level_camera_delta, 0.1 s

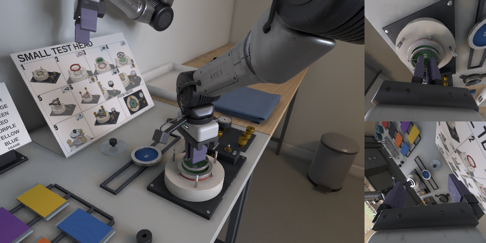R -253 149 731, 3 84 -54, -45 50 74, 94. L 54 371 509, 5 100 3, -50 0 87, 11. Base. Camera 464, 3 49 87, 100 -6 0

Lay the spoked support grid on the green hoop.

R500500500 L500507500501499499490 B500500500
